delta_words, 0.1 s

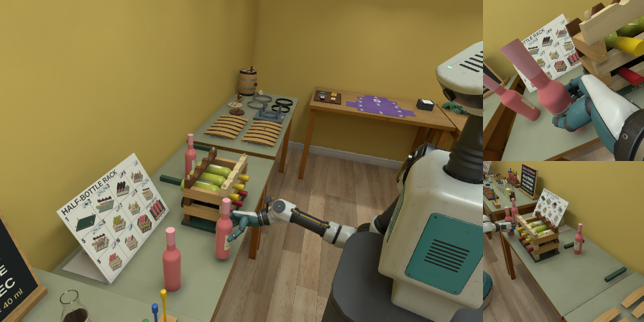R -5 786 873, -66 43 -62, -69 0 73, 51, tips 15 14 124, 20 79 125, 3 80 126, -13 78 121, -28 75 109. Base. Camera 902, 4 48 87, 100 -7 0

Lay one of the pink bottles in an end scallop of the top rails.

R up 21 tipaway 0 close 15t503534491i500481497m501488498r501495499l500500500 B500500500
